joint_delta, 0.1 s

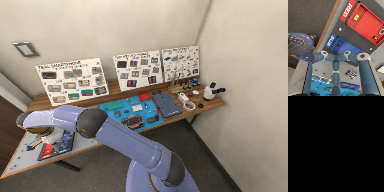R joints -51 51 12 59 -10 72 62, 385 502 44, 0 -1 -100, 100 1 0, 6, tips 0 -11 132, 9 6 132, -10 5 131. Torso joints 382. Base. Camera 18 126 648, 69 -24 -69, -32 -95 0

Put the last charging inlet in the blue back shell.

R501498500503500499500494t500501499i498499498m502498498 B500518500
